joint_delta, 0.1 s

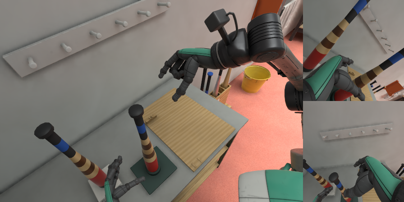R joints 154 31 -76 79 -83 88 -89, 503 -35 542, 22 63 -74, 94 -34 -1, 55, tips 15 -1 125, 15 94 126, 6 43 74, -10 41 66, -21 39 59. L joints 67 95 -50 133 120 -4 60, 511 161 256, 21 -97 -10, -98 -21 0, 96, tips 15 12 123, 21 -104 125, 4 -106 125, -13 -107 122, -28 -103 103. Torso joints 143. Base. Camera 265 175 839, 57 -35 -75, -63 -77 -11

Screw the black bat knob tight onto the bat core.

done
